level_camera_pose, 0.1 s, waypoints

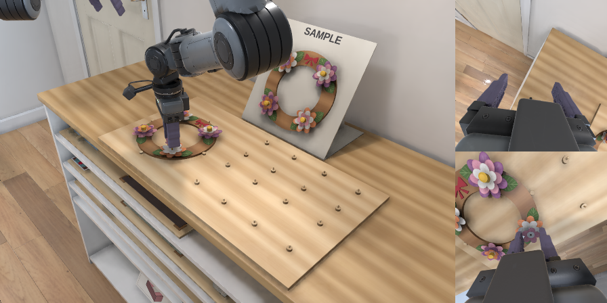R -138 547 850, 0 100 -1, 32 0 -95, 35. L -410 390 1436, 22 89 39, 87 0 -49, 94. Base. Camera 612, 0 57 82, 100 0 0
R466637463500600499532500405035 L398598609522589539587500451094 B500500500

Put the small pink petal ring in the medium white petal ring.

R465639463500600500532500405033 B501500500
